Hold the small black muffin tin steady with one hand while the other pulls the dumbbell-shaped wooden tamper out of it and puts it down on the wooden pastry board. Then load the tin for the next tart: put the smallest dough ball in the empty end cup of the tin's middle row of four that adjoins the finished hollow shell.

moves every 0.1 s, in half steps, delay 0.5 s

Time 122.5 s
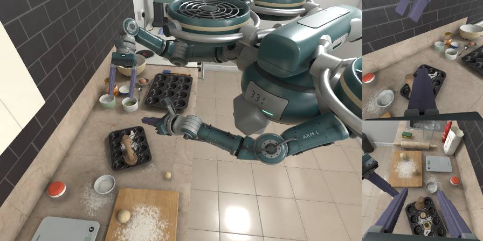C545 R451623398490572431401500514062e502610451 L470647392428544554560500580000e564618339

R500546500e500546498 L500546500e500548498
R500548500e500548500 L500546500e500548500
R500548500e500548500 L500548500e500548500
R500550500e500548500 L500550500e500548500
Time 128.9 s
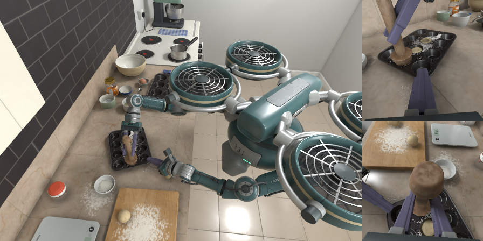C545 R449695386491572431401500513023e502675445 L468710392427542554560500580000e563674339

R500464500
R500454500
R502456500
R502468500
R502484500
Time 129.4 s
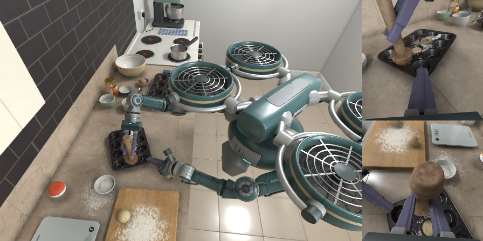C545 R449694387491572431401500514023e502675445 L469710392427542554560500580000e563674339

R500494500
hold
hold
hold
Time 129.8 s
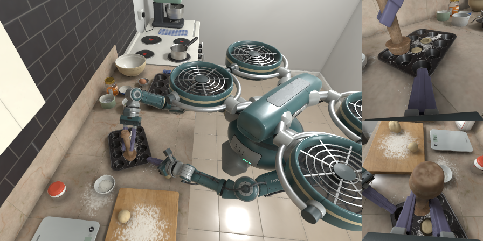C545 R449686387490572431401500513023e500671444 L468710392427542554560500580000e563674339

hold
R504500485500498500500
R510498467500496500500
R519494437500492500500
R526494412500490500500
R530496394498488500500
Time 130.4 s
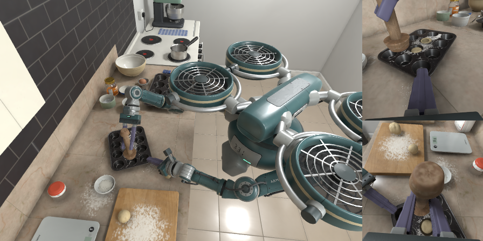C545 R449684387491572431401500513023e500670444 L468710392427542554560500580000e563674339

R533498385498486500500
R534502383498486500500
R533506387500486500500
R529524404500488500500
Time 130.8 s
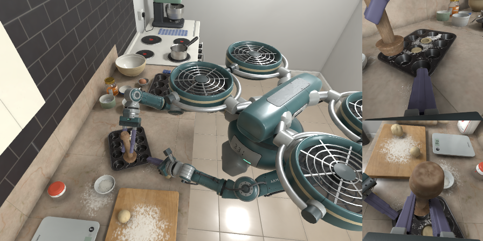C545 R451684380493572431401500511023e499670440 L468710392427542554560500580000e563674339

R521540425498490500500
R515548454498492500500 L504508500
R509540475500494500500
R505524489
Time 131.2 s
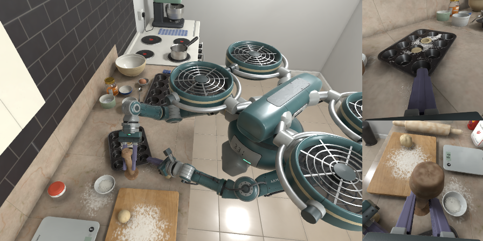C545 R457683358499572431400500502023e496670426 L468710392427542554560500580000e563674339

hold
hold
hold
R500502500
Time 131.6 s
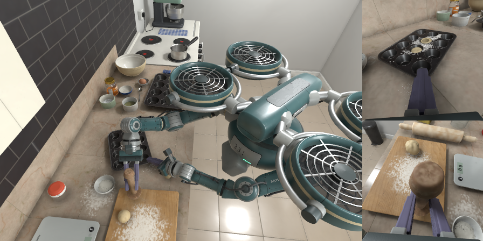C545 R461690343504572430400500494023e497672416 L469710392427542554560500580000e563674339

R500506500
R500510500
R502512500
R502512500
R502500500
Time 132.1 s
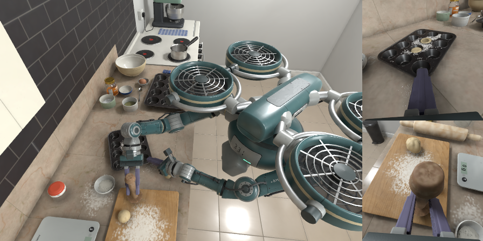C545 R462693341505572431400500493023e498673415 L469710392427542554560500580000e563675339

hold
hold
hold
L502506498
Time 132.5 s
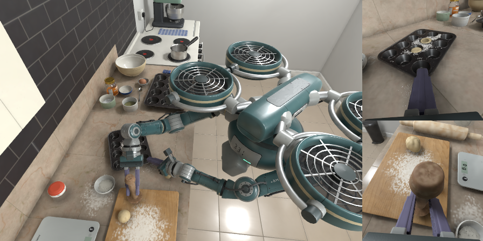C545 R462694341505572431400500493023e498673415 L469710392427542554560500580000e563675339

hold
R500500500500500500535
hold
hold
R502500502
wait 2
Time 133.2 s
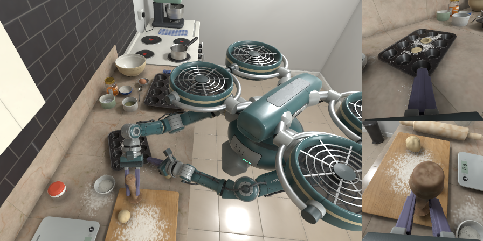C545 R462694341505572431400500493023e498673415 L469710392427543554560500580000e563674339

hold
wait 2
L502508500
hold
hold
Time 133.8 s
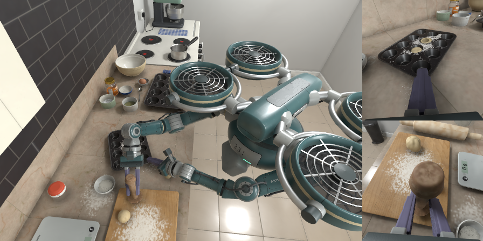C545 R462694341505572431400500493023e498673415 L469710392427543554560500580000e563674339

hold
hold
hold
L511496495498500496500
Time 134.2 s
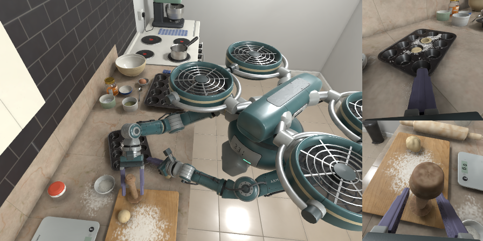C545 R462694341505572431400500493058e498673415 L468710392427543554560500580000e563674339

R500500504 L518484486497500494500
R501498510 L533464472495502493500e517504444
R498496516 L545448454495504493540e531526440
R499496522 L556450429493502493540e544532432
R497496527 L562460412493502491540e548522430
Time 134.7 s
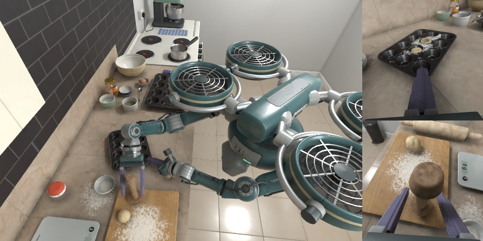C545 R462694341505572431400500493058e498673415 L469710392427543554560500580000e563674339

R498494532 L563470406493502491540e549518436
R497494539 L563472406493504491540e548518446
R497494543 L565474406493504491540e548510446
R497494541 L565476408493504489540
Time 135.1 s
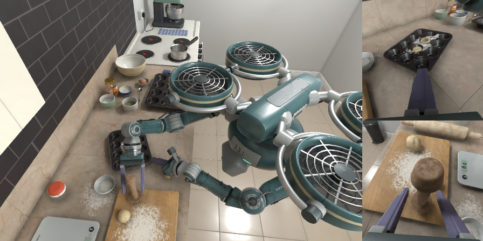C545 R462694344505572431400500493058e498674417 L476702386430548553561500580000e566676330

R498494536 L565476406493504489540
R498494531 L563474406493504491540
R499496524 L560476412493504491539
R498496518 L557476419493504491500
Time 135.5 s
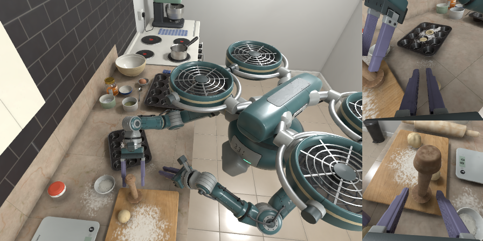C545 R461693350505572431400500493058e498674421 L488696367434554551561500579018e575680317

R499498512 L543482438
R499498508 L527488460498502496500
L514494482
R500500502
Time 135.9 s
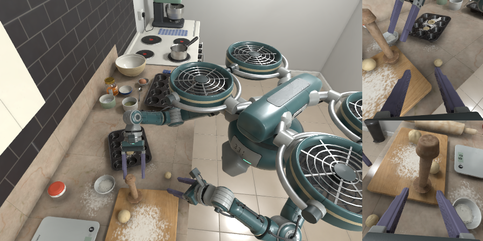C545 R461691357505572431400500493058e498674427 L501691349438561550563500578054e585678306

hold
hold
hold
R500498500 L498498500
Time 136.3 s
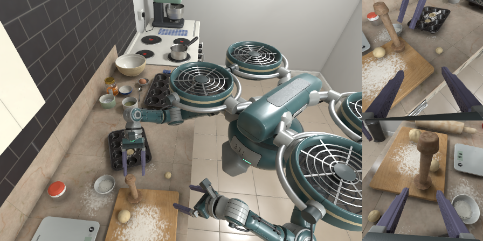C545 R460691360505572431400500493058e498674429 L508688337441565548564500577080e592674299

R500488500e500486500 L500488500e500482498
R500474500e500472500 L500474500e502468498
R498460500e500458500 L500460498e502456500
R498452500e498452498 L500452500e498452500
R500442500e498448498 L500444500e496448498
R500444500e498450498 L500444500e496450498
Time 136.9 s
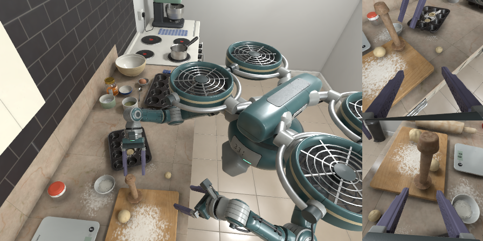C545 R461691360505572431400500493058e498674429 L509687337442565549564500577080e592674299

R500452500e500454498 L500452500e498454500
R500456500e500454500 L500456500e498454500
R502456500e500454500 L500454500e500454500
R500454500e500454500 L500454500e500454500
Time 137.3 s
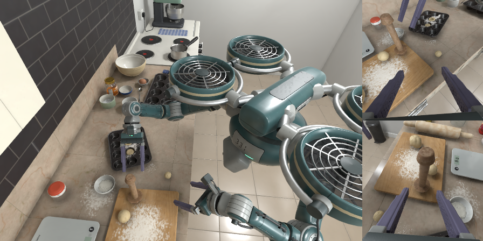C545 R460682360505572431400500493058e498667429 L509679337441565548564500577080e592666299

R500456500e500456500 L500456500e500456500
R500458500e500456500 L500458500e500456500
R500456500e500454500 L500456500e500454500
R500454500e500452500 L500454500e500454500
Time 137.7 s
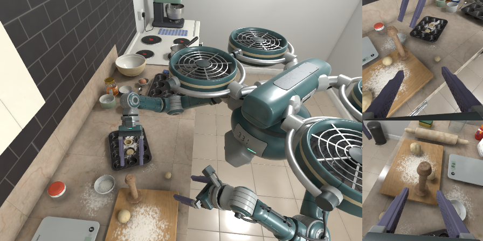C545 R460672360505572431400500493058e498657428 L509669337442565549564500577080e592657298

R500454500e500452500 L500454500e500454500
R500460500e500456500 L500460500e500456502
R500472500e502464502 L500472500e502464502
R500486500 L500486500
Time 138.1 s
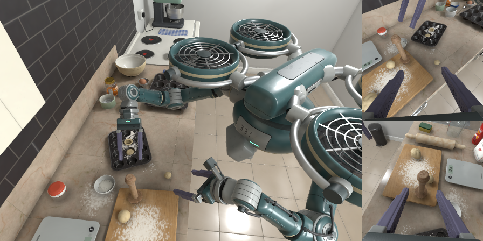C545 R460663360505572431400500493058e498648428 L509660337442565549564500577080e592648298

hold
hold
hold
hold
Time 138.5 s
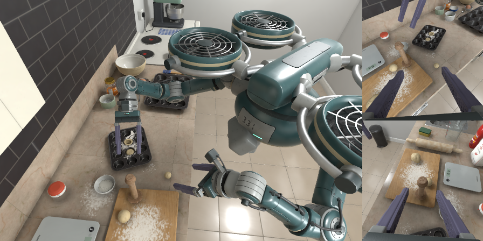C545 R460654360505572431400500493058e498639429 L508651337442565549564500577080e592638299

hold
R509508505500500500492
R522522514500502500500
R540544527500506498500
R555562540500510498500
